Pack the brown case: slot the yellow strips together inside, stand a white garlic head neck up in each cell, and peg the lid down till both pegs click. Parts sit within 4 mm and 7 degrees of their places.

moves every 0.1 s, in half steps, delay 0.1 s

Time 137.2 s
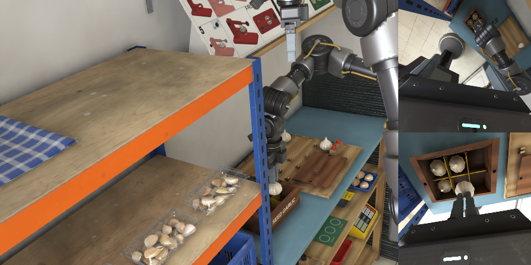C527 R535710548500600500559499580007e579616584 L549592525500600500516500599110e577551454

hold
hold
hold
hold
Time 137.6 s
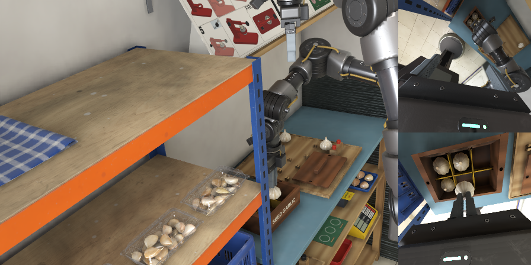C527 R535711548500600500559500580007e578617583 L549592526500600500516500599110e577551454

R502516500
R502534500
R502556500
R500566500
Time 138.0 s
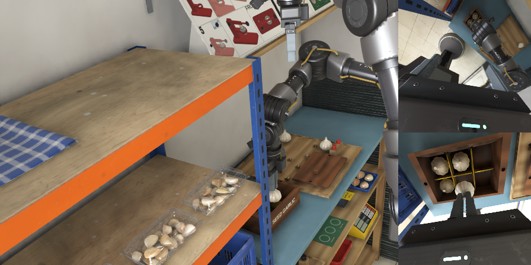C527 R535716548500600500559500580007e577621583 L549592525500600500516500599110e577551454

R500566500
R500554500
R500540500
R500528500
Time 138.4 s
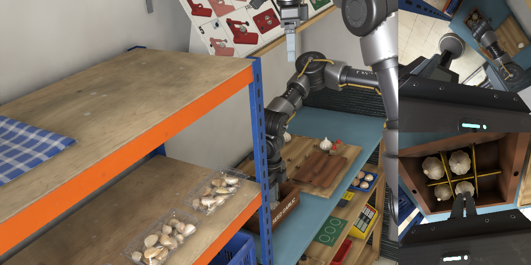C527 R535728548500600500559500580007e575629583 L549592525500600500516500599110e577551454

R500514500
hold
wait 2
R500502500500500500517
hold
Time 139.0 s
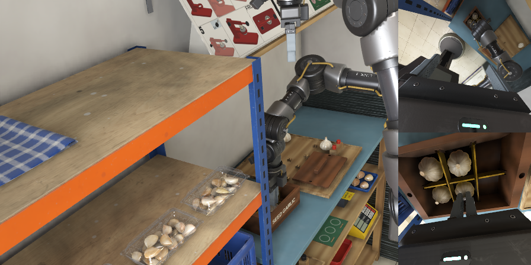C527 R535729548500600500559500580007e575630583 L549592525500600500516500599110e577551454

hold
hold
hold
hold
R502496498
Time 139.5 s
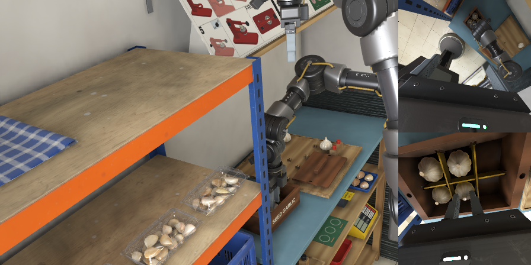C527 R535730548500600500559500580024e575631583 L549592525500600500516500599110e577551454

R502476500
R503454504
R515440523e523450522
R534442546
